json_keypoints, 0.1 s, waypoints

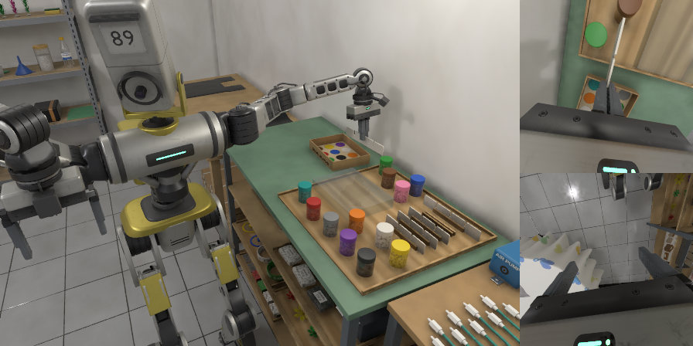R 320 -250 297, 0 0 -100, 0 100 0, 110. L 38 703 129, 18 0 -98, -5 -100 0, 2. Base. Camera 919 -166 705, -77 39 -51, 47 88 -5
{"right": {"points": [319.8, -250.2, 417.2, 319.8, -315.1, 297.2, 319.8, -185.1, 297.3]}, "left": {"points": [16.3, 703.9, 246.7, 37.0, 692.3, 128.6, 38.0, 714.5, 128.7]}, "base": [0.0, 0.0, 0.000]}

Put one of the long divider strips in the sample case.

{"right": {"points": [320.0, -250.1, 417.2, 320.1, -315.1, 297.2, 320.1, -185.1, 297.3]}, "left": {"points": [-45.7, 716.3, 246.8, -25.8, 704.3, 128.6, -23.8, 724.3, 128.6]}}
